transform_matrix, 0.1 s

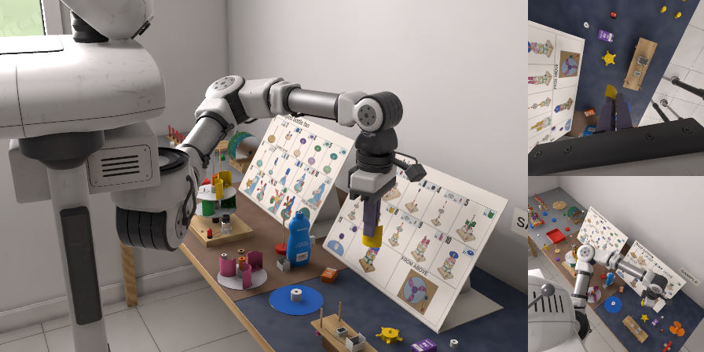R 631 -68 236, 0 -1 -100, -80 -60 1, 4. Base. Camera 107 -879 698, 33 87 -35, 93 -36 0
matrix: 0.599 -0.801 -0.003 0.631 -0.801 -0.599 -0.011 -0.068 0.007 0.009 -1.000 0.236; gripper: 0.004
base: 0.000 0.000 0.000

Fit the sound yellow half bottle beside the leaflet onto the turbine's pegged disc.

matrix: 0.599 -0.801 -0.002 0.631 -0.801 -0.599 -0.012 -0.068 0.009 0.009 -1.000 0.236; gripper: 0.006
base: -0.009 0.023 0.036
